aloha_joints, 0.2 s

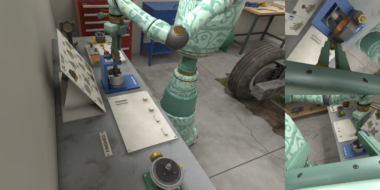R joints 59 42 -43 115 -84 79 -65, 365 -49 450, -17 90 -40, 98 21 6, 110. L joints 54 36 -45 94 114 -142 -128, 479 247 233, 0 0 -100, -69 -72 0, 13. Torso joints 513. Base. Camera 460 1061 612, -12 -77 -63, -99 9 8
[0.936, 0.621, -0.786, 1.636, 1.994, -2.470, -2.239, 0.12, 1.031, 0.739, -0.744, 2.007, -1.472, 1.386, -1.127, 1.00, 0.513, 0.000, 0.000, 0.000]

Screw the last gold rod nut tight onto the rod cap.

[0.914, 0.609, -0.755, 1.638, 1.993, -2.499, -2.692, 0.00, 1.030, 0.739, -0.744, 2.007, -1.473, 1.385, -1.127, 1.00, 0.513, 0.000, 0.000, 0.000]
